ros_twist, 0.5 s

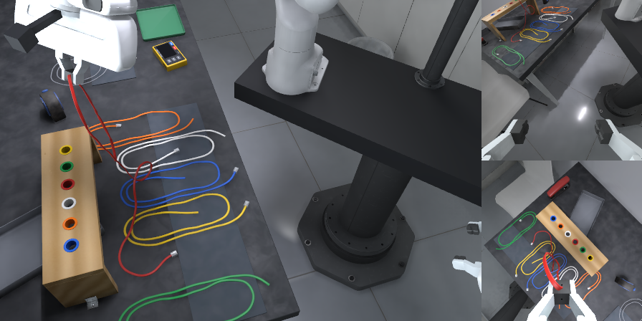R 672 -463 1152, 45 5 -89, 10 -99 0, 0. L 479 186 934, 4 -81 -59, -98 9 -19, 80. Camera 959 20 1579, -52 -32 -79, -53 85 1

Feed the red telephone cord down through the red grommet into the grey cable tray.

right_twist: {linear: {x: 0.070, y: -0.109, z: -0.022}, angular: {x: -0.01, y: 0.00, z: -0.35}}
right_gripper: {position: 0.000}
left_twist: {linear: {x: 0.000, y: 0.000, z: 0.000}, angular: {x: 0.00, y: 0.00, z: 0.00}}
left_gripper: {position: 0.080}
